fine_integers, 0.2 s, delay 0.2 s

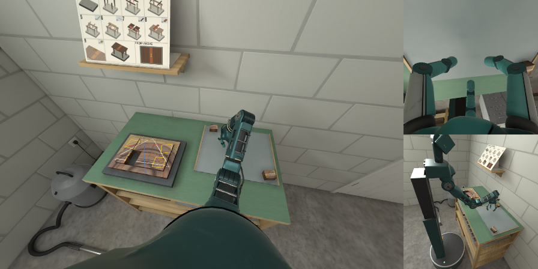R 567 -52 109, -8 -15 -98, -47 -86 17, 61, tips 0 -39 152, 34 19 152, -34 19 153. Base. Camera 107 15 733, 64 13 -76, 20 -98 0
56708,-5216,10935,28786,-7374,-621,6092,0,-3878,15229,3358,1939,15234,-3354,1936,15252,0,0,0

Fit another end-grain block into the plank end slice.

54166,-17406,10809,27983,-9876,455,6140,0,-3850,15252,3383,1964,15240,-3390,1942,15259,-1,-1,2
